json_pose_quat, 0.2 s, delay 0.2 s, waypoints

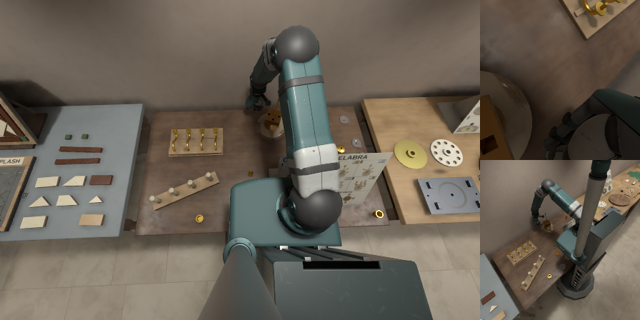R 609 66 85, 24 -57 -79, 1 81 -58, 0, tips 16 42 124, 24 50 125, 6 49 125. Base. Head 0 69. Camera -4 173 898, 36 0 -93, 0 -100 0
{"arm": {"position": [0.609, 0.066, 0.085], "rotation": [0.115, -0.034, 0.945, -0.305], "gripper": 0.000, "thumb": [0.016, 0.042, 0.124], "index": [0.024, 0.050, 0.125], "middle": [0.006, 0.049, 0.125]}, "base": [0.000, 0.000, 0.000], "head": [0.000, 1.200]}

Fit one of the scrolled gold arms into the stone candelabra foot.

{"arm": {"position": [0.611, 0.070, 0.063], "rotation": [0.129, -0.066, 0.941, -0.305], "thumb": [0.016, 0.042, 0.123], "index": [0.024, 0.049, 0.126]}, "base": [0.000, 0.000, 0.001], "head": [0.000, 1.198]}
